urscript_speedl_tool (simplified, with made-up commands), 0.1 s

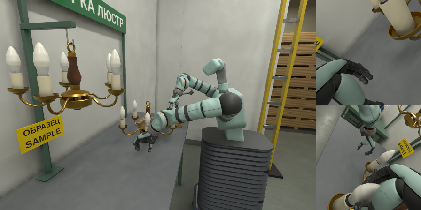R 104 284 978, 1 100 0, -73 1 -69, 28, tips 12 19 104, 20 60 105, 6 60 104. L -62 413 730, 0 100 1, 97 0 -26, 45, tips 12 -10 104, 20 -68 105, 6 -68 105. Base. Camera 498, 0 24 97, 100 -2 0

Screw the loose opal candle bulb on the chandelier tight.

right: speedl(in_tool([-0.004, -0.001, 0.001, 0.02, 0.03, 1.84]), a=5)
right: rq_move(214)
right: set_thumb([0.000, 0.000, 0.000])
right: set_index([0.000, 0.000, 0.000])
right: set_middle([0.000, 0.000, 0.000])
left: speedl(in_tool([-0.003, 0.002, 0.001, 0.00, 0.00, 0.00]), a=5)
left: rq_move(112)
left: set_thumb([0.000, 0.000, 0.000])
left: set_index([0.000, 0.000, 0.000])
left: set_middle([0.000, 0.000, 0.000])
set_base([0.000, 0.000, 0.00])
